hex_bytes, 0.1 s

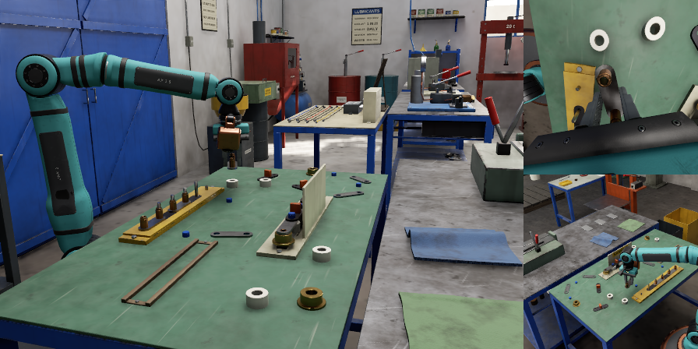R -101 324 1500, 0 100 0, 100 -1 6, 31. Base. Camera 429, 0 24 97, 100 2 0

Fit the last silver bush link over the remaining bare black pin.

77D71A80C8007FE8F4CD2800800800
